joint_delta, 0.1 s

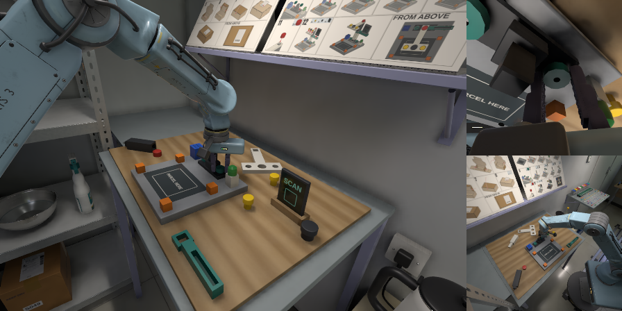R joints 8 41 -17 87 -3 63 -57, 601 -186 63, 0 0 -100, 18 -98 0, 26. Torso joints 464. Camera 43 -358 392, 87 19 -44, 24 -97 5

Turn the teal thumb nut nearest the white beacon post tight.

R530489547513466485321505
